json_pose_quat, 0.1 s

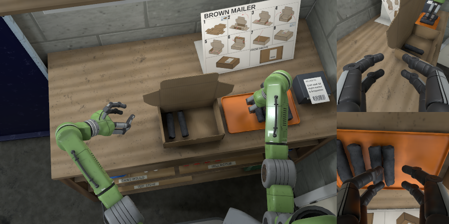R 596 -298 887, 9 1 -100, -6 100 0, 36, tips 18 -26 147, 18 26 147, -18 26 147, -18 -26 147. L 589 240 1007, 42 -70 -58, -86 -51 0, 35, tips 18 25 147, 18 -25 147, -18 -25 147, -18 26 146. Base. Camera 104 146 2204, 37 -5 -93, -15 -99 -1
{"right": {"position": [0.596, -0.298, 0.887], "rotation": [0.045, -0.031, 0.999, 0.003], "gripper": 0.036, "thumb": [0.018, -0.026, 0.147], "index": [0.018, 0.026, 0.147], "middle": [-0.018, 0.026, 0.147], "ring": [-0.018, -0.026, 0.147]}, "left": {"position": [0.589, 0.240, 1.007], "rotation": [0.226, 0.772, -0.439, 0.401], "gripper": 0.035, "thumb": [0.018, 0.025, 0.147], "index": [0.018, -0.025, 0.147], "middle": [-0.018, -0.025, 0.147], "ring": [-0.018, 0.026, 0.146]}, "base": [0.000, 0.000, 0.000]}

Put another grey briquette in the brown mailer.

{"right": {"position": [0.594, -0.299, 0.860], "rotation": [0.044, -0.031, 0.999, 0.003], "index": [0.018, 0.025, 0.147]}, "left": {"position": [0.589, 0.241, 1.007], "gripper": 0.034, "index": [0.018, -0.026, 0.147], "middle": [-0.018, -0.026, 0.146]}}
